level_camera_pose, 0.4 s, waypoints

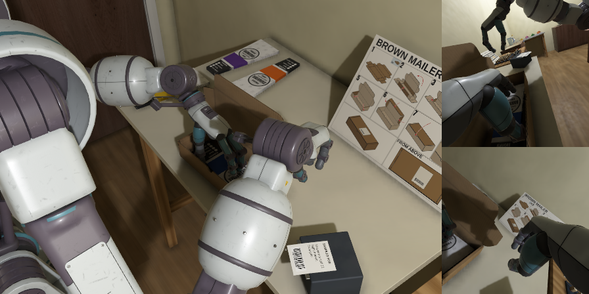R 143 778 768, 10 99 14, 60 -17 79, 26, tips 21 35 153, 30 81 154, 6 82 155. L -70 915 933, 7 95 -30, -79 24 56, 96, tips 21 0 154, 30 -116 155, 6 -116 154. Base. Camera 1762, -5 67 74, 100 7 0
R536695442510599514560483579026t500500500i500500500m500500500 L483729483507595470421524556096t500500500i500500500m500500500 B500500500

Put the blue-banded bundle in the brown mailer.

Rm500499499 L482731483507595470421524556096
